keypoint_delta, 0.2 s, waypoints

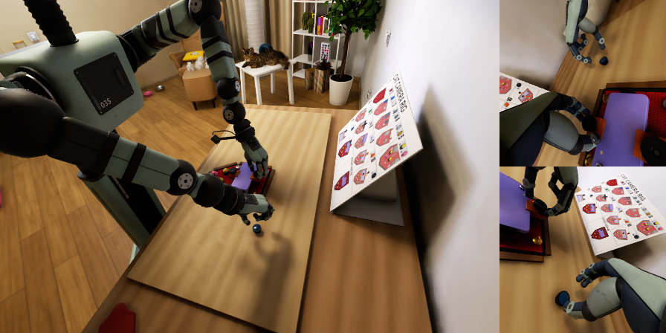R -42 525 376, 0 100 1, 93 0 36, 35, tips 13 16 105, 20 63 105, 5 63 105, -8 34 55. L -37 521 556, -1 100 1, -63 -2 77, 29, tips 12 -19 104, 20 -61 105, 6 -60 105, -8 -34 52. Base. Camera 590, -8 66 75, 99 11 0

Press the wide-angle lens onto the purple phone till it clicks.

R500500499505500501497500499t500500500i500500500m500501500r500500500 L499501498493501461512500534t500496500i499505500m499504500r500501504 B500500500
